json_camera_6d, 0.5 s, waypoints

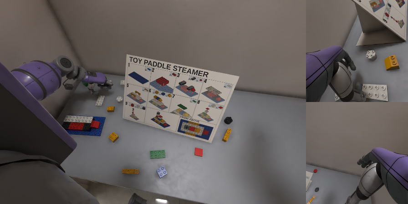R 381 -159 129, 0 57 82, 50 -71 50, 96, tips 15 -12 123, 21 106 124, 4 106 125, -13 107 122. L -257 -52 729, 0 57 82, -90 35 -25, 20, tips 17 -22 106, 17 -71 108, 7 -44 74, -10 -40 66. Base. Head 30 55. Camera 614, 0 -57 -82
{"right": {"position": [0.381, -0.159, 0.129], "rotation": [-0.866, -0.410, 0.285, 0.499, -0.711, 0.496], "gripper": 0.096, "thumb": [0.015, -0.012, 0.123], "index": [0.021, 0.106, 0.124], "middle": [0.004, 0.106, 0.125], "ring": [-0.013, 0.107, 0.122]}, "left": {"position": [-0.257, -0.052, 0.729], "rotation": [0.430, 0.741, -0.515, -0.903, 0.352, -0.248], "gripper": 0.020, "thumb": [0.017, -0.022, 0.106], "index": [0.017, -0.071, 0.108], "middle": [0.007, -0.044, 0.074], "ring": [-0.010, -0.040, 0.066]}, "base": [0.000, 0.000, 0.000], "head": [0.524, 0.959]}

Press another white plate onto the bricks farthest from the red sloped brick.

{"right": {"position": [0.381, -0.158, 0.129], "rotation": [-0.866, -0.410, 0.285, 0.499, -0.710, 0.496], "gripper": 0.096, "thumb": [0.015, -0.012, 0.123], "index": [0.021, 0.106, 0.124], "middle": [0.004, 0.106, 0.125], "ring": [-0.013, 0.107, 0.122]}, "left": {"position": [-0.280, -0.030, 0.722], "rotation": [-0.071, 0.821, -0.567, -0.998, -0.057, 0.042], "gripper": 0.021, "thumb": [0.017, -0.022, 0.107], "index": [0.017, -0.071, 0.108], "middle": [0.007, -0.044, 0.074], "ring": [-0.010, -0.040, 0.065]}, "base": [0.000, 0.000, 0.000], "head": [0.524, 0.959]}
